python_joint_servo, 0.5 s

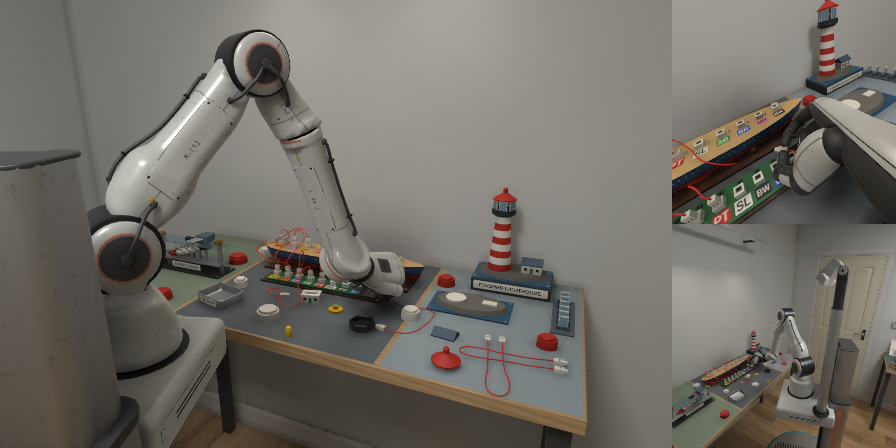R joints 51 36 125 -27 -48 88, 558 -361 31, 67 30 -68, 42 -91 1, 0, tips 25 53 154, 28 80 157, 9 64 89, -14 62 79, -32 60 72. Torso joints 554. Base. Camera -574 -410 534, 95 11 -29, 11 -99 -2
arm.servo_j([0.897, 0.625, 2.177, -0.473, -0.840, 1.529])
arm.gripper.move(0.000)
arm.move_thumb(0.025, 0.053, 0.154)
arm.move_index(0.028, 0.080, 0.157)
arm.move_middle(0.009, 0.064, 0.089)
arm.move_ring(-0.014, 0.062, 0.079)
arm.move_little(-0.032, 0.060, 0.072)
torso.move(0.554)
base.move(0.000, 0.000, 0.000)

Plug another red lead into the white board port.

arm.servo_j([0.901, 0.468, 2.232, -0.560, -0.882, 1.377])
arm.move_thumb(0.026, 0.068, 0.146)
arm.move_index(0.029, 0.065, 0.148)
arm.move_ring(-0.015, 0.062, 0.079)
arm.move_little(-0.031, 0.059, 0.072)
